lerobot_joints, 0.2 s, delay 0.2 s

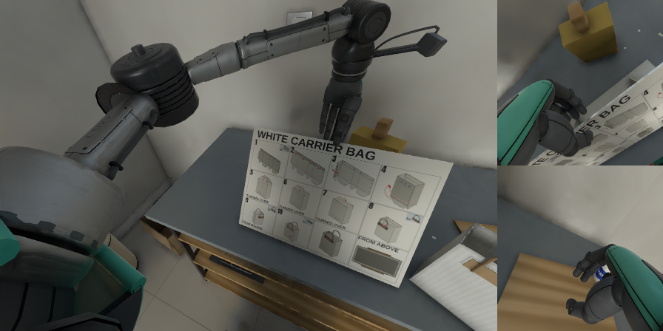R joints 74 97 -77 105 90 -26 13, 522 -449 174, 25 18 -95, 97 -4 25, 34, tips 15 22 124, 24 71 125, 6 71 125, -10 40 66, -21 39 60. L joints 109 24 -88 75 90 -92 50, 555 64 270, -46 1 -89, -89 1 46, 26, tips 15 -27 124, 21 -67 125, 5 -67 126, -13 -67 122, -28 -70 109. Torso joints 222. Base. Head 30 34. Camera 143 45 529, 63 42 -66, 50 -87 -8
{"right_j1.pos": 74.4, "right_j2.pos": 97.0, "right_j3.pos": -77.2, "right_j4.pos": 105.3, "right_j5.pos": 89.9, "right_j6.pos": -25.8, "right_j7.pos": 13.2, "right_grip.pos": 36, "right_thumb_x.pos": 14.8, "right_thumb_y.pos": 21.9, "right_thumb_z.pos": 124.2, "right_index_x.pos": 23.9, "right_index_y.pos": 71.0, "right_index_z.pos": 125.2, "right_middle_x.pos": 6.5, "right_middle_y.pos": 71.1, "right_middle_z.pos": 125.3, "right_ring_x.pos": -9.8, "right_ring_y.pos": 40.2, "right_ring_z.pos": 65.9, "right_little_x.pos": -21.4, "right_little_y.pos": 39.2, "right_little_z.pos": 59.8, "left_j1.pos": 109.3, "left_j2.pos": 24.2, "left_j3.pos": -88.3, "left_j4.pos": 75.0, "left_j5.pos": 90.4, "left_j6.pos": -92.3, "left_j7.pos": 50.2, "left_grip.pos": 27, "left_thumb_x.pos": 15.4, "left_thumb_y.pos": -26.6, "left_thumb_z.pos": 124.0, "left_index_x.pos": 21.0, "left_index_y.pos": -67.2, "left_index_z.pos": 125.4, "left_middle_x.pos": 4.5, "left_middle_y.pos": -67.3, "left_middle_z.pos": 125.8, "left_ring_x.pos": -12.7, "left_ring_y.pos": -67.3, "left_ring_z.pos": 121.7, "left_little_x.pos": -27.8, "left_little_y.pos": -70.0, "left_little_z.pos": 108.8, "t1.pos": 221.9, "forward.pos": 0.0, "left.pos": 0.0, "turn_left.pos": 0.0, "pan.pos": 30.1, "tilt.pos": 34.0}

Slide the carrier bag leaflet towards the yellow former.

{"right_j1.pos": 74.3, "right_j2.pos": 96.8, "right_j3.pos": -77.3, "right_j4.pos": 105.2, "right_j5.pos": 89.9, "right_j6.pos": -25.7, "right_j7.pos": 13.2, "right_grip.pos": 35, "right_thumb_x.pos": 14.9, "right_thumb_y.pos": 22.5, "right_thumb_z.pos": 123.9, "right_index_x.pos": 23.9, "right_index_y.pos": 71.4, "right_index_z.pos": 125.2, "right_middle_x.pos": 6.4, "right_middle_y.pos": 71.1, "right_middle_z.pos": 125.3, "right_ring_x.pos": -9.9, "right_ring_y.pos": 40.4, "right_ring_z.pos": 65.8, "right_little_x.pos": -21.2, "right_little_y.pos": 39.2, "right_little_z.pos": 59.8, "left_j1.pos": 113.1, "left_j2.pos": 17.6, "left_j3.pos": -87.5, "left_j4.pos": 60.9, "left_j5.pos": 92.1, "left_j6.pos": -95.8, "left_j7.pos": 42.9, "left_grip.pos": 27, "left_thumb_x.pos": 15.4, "left_thumb_y.pos": -26.5, "left_thumb_z.pos": 124.0, "left_index_x.pos": 21.0, "left_index_y.pos": -67.2, "left_index_z.pos": 125.4, "left_middle_x.pos": 4.5, "left_middle_y.pos": -67.4, "left_middle_z.pos": 125.8, "left_ring_x.pos": -12.6, "left_ring_y.pos": -66.6, "left_ring_z.pos": 121.4, "left_little_x.pos": -27.8, "left_little_y.pos": -70.2, "left_little_z.pos": 108.8, "t1.pos": 222.6, "forward.pos": 0.0, "left.pos": 0.1, "turn_left.pos": 0.0, "pan.pos": 30.1, "tilt.pos": 34.0}
